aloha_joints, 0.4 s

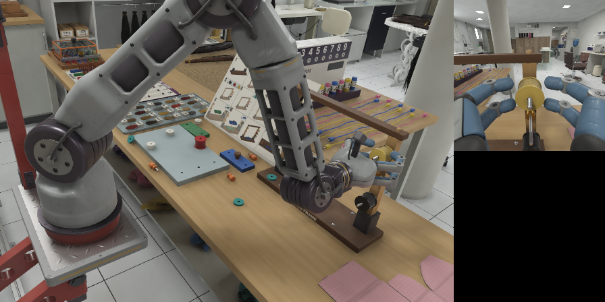R joints 46 37 120 -49 -75 107, 844 -334 250, 100 1 0, 1 -100 0, 42, tips 18 -29 131, 18 29 131, -18 29 130, -18 -29 131. Torso joints 440. Base. Camera 119 -678 648, 54 67 -51, 81 -59 8
[0.804, 0.649, 2.102, -0.858, -1.307, 1.860, 0.33, 0.018, -0.029, 0.131, 0.018, 0.029, 0.131, -0.018, 0.029, 0.130, -0.018, -0.029, 0.131, 0.440, 0.000, 0.000, 0.000]

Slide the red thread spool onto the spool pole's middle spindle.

[0.816, 0.644, 2.117, -0.868, -1.316, 1.856, 0.33, 0.018, -0.030, 0.130, 0.018, 0.029, 0.131, -0.018, 0.030, 0.130, -0.018, -0.029, 0.131, 0.440, 0.000, 0.000, 0.000]
